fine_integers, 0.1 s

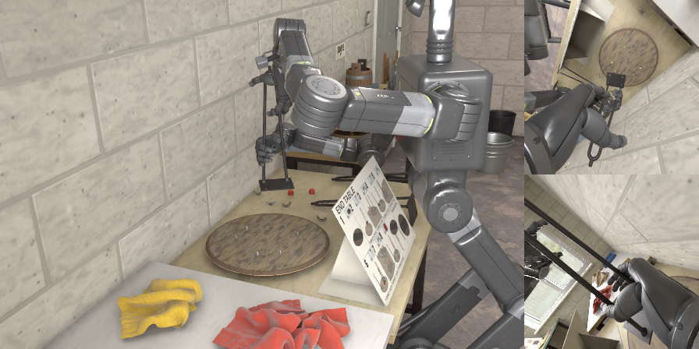R 419 -156 291, -37 93 -1, 93 37 5, 31, tips 14 16 123, 20 66 123, 5 58 122, -13 66 120, -28 86 109. L 448 -50 480, 62 -65 -45, 52 -9 85, 77, tips 15 -1 124, 21 -93 125, 4 -93 125, -12 -94 122, -28 -95 107. Base. Camera 381 1360 818, 5 -93 -37, -100 -4 -4
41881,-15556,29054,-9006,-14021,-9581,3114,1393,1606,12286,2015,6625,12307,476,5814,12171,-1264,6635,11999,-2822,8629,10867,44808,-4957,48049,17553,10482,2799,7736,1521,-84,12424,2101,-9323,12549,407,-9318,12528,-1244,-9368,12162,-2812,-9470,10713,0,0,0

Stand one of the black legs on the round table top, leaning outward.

43586,-13444,29852,-9084,-13720,-9797,1646,1791,5208,11312,2033,5041,11955,488,5815,12172,-1244,6306,11933,-2724,8216,10956,44199,-5707,47296,17233,11966,1364,7720,1530,-60,12421,2099,-9327,12546,402,-9306,12528,-1248,-9292,12159,-2813,-9465,10716,15,7,2
